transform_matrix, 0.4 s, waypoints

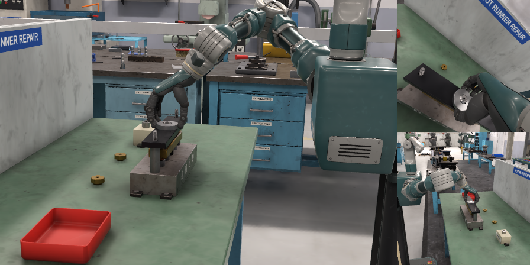R 458 -114 139, 0 1 -100, 100 0 0, 50, tips 15 15 124, 21 80 126, 4 81 126, -13 77 122, -27 79 109. Base. Camera 172 1201 450, 15 -96 -24, -99 -16 2
matrix: -0.004 1.000 -0.005 0.458 1.000 0.004 0.012 -0.114 0.012 -0.005 -1.000 0.139; gripper: 0.050; thumb: 0.015 0.015 0.124; index: 0.021 0.080 0.126; middle: 0.004 0.081 0.126; ring: -0.013 0.077 0.122; little: -0.027 0.079 0.109
base: 0.000 0.000 0.000

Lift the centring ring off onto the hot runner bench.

matrix: -0.004 1.000 -0.006 0.458 1.000 0.004 0.012 -0.115 0.012 -0.006 -1.000 0.139; gripper: 0.031; thumb: 0.016 0.045 0.118; index: 0.020 0.062 0.123; middle: 0.005 0.069 0.123; ring: -0.013 0.073 0.122; little: -0.027 0.075 0.109
